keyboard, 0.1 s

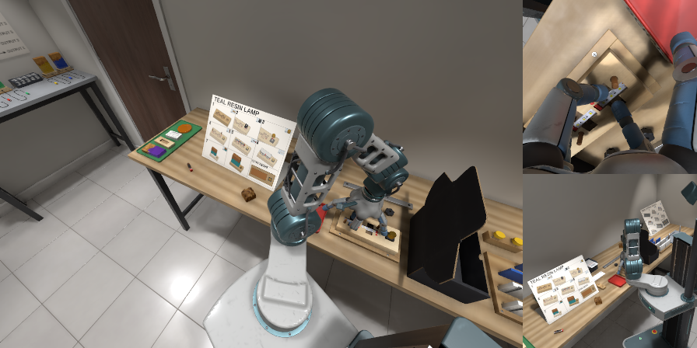R 330 648 367, 1 100 4, 48 -4 88, 13, tips 0 -16 157, 102 0 153, 0 16 158, -102 0 154. Base. Camera 699, 0 74 67, 100 0 0

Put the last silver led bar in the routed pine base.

> r5 z3
